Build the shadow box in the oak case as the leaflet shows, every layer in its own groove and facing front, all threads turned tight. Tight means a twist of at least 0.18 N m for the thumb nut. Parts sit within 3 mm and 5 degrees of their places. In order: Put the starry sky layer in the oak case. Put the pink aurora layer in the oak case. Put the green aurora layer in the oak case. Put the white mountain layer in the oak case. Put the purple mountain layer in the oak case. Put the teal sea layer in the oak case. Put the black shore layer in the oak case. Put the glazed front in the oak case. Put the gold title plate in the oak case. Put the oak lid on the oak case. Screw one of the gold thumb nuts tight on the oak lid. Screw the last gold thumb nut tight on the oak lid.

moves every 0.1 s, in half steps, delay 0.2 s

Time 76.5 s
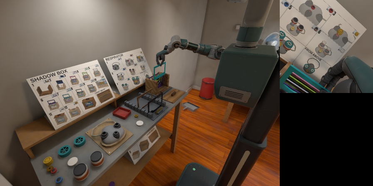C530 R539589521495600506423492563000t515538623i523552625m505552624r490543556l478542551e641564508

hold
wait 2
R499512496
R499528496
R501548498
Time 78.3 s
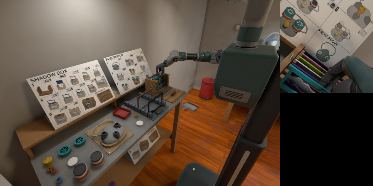C530 R539614521495600506423492563001t515537624i524553625m506553624r490543556l478542551e644573505

hold
Rt500501500
Rt500502500i500502500
hold
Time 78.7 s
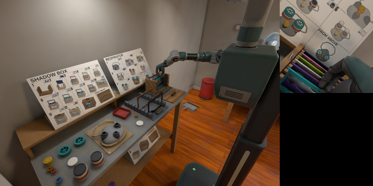C530 R539614521495600506423492563004t515535624i523554625m506555624r490543556l478542551e644573505

hold
hold
R499482496t500498500i500503501m500502500
R499466494i501504501
R497454478503500503500t500498500i500504501m500503501r500499502l500499501
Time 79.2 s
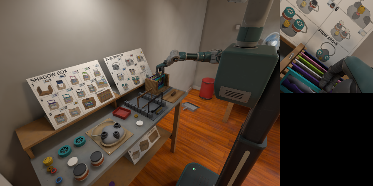C530 R539614521495600506423492563003t515537624i523555624m506555624r490543556l478542551e644573505

R494454456503500505500t500498500i500503500m500503501r500498504l500500503
R488466425507500511500m500503501r500499503l500499504
R480480402508500515500m501502500r500499506l501497504
R479494386510500516500t500499500l501498504
